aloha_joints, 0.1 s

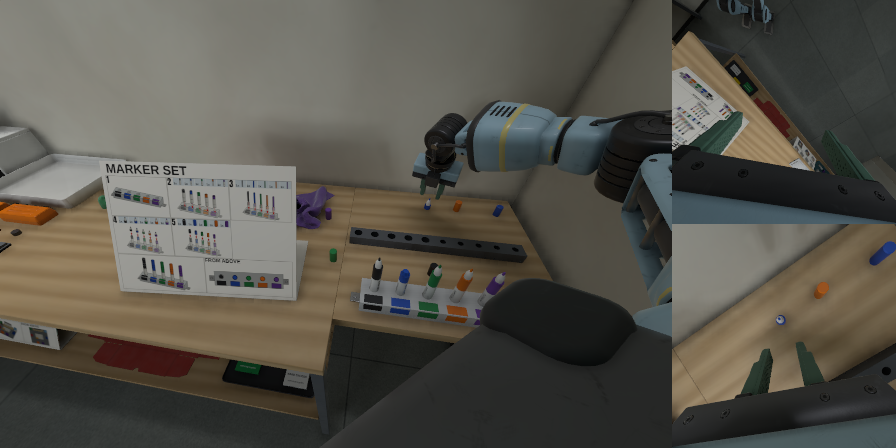R joints 130 65 -120 76 -99 68 74, 560 -590 98, 17 -28 -94, -87 -50 0, 34. L joints 4 141 40 73 134 -107 19, 464 374 490, 0 0 -100, 0 100 0, 110. Torso joints 411. Base. Head -31 42. Camera 183 -43 524, 63 -38 -67, -51 -86 0
[0.073, 2.466, 0.706, 1.278, 2.343, -1.871, 0.326, 1.00, 2.275, 1.132, -2.099, 1.320, -1.722, 1.191, 1.293, 0.31, 0.411, 0.000, 0.000, 0.000, -0.539, 0.739]

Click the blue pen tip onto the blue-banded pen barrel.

[0.072, 2.466, 0.706, 1.276, 2.343, -1.872, 0.325, 1.00, 2.166, 1.038, -2.054, 1.018, -1.563, 1.155, 1.063, 0.31, 0.411, 0.000, 0.000, 0.000, -0.538, 0.739]
